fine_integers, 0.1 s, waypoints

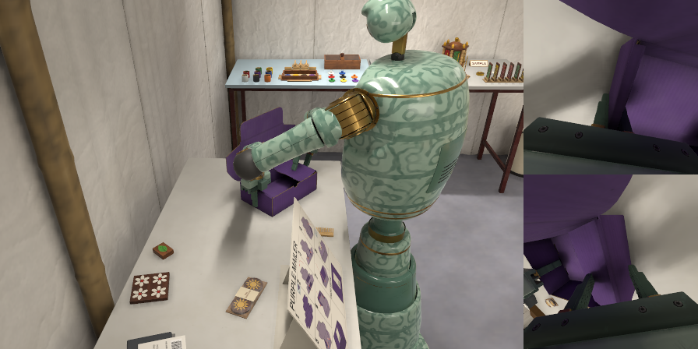R 423 -42 74, 1 46 -89, -4 -89 -46, 62. L 437 199 26, 0 0 -100, -4 -100 0, 8. Base. Camera -538 1195 982, 59 -62 -51, -74 -68 -3
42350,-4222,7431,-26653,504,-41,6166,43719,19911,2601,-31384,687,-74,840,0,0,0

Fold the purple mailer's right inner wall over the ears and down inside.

42377,-3430,4516,-29869,574,50,5866,43669,19906,2516,-31436,621,-56,429,-3,-3,2
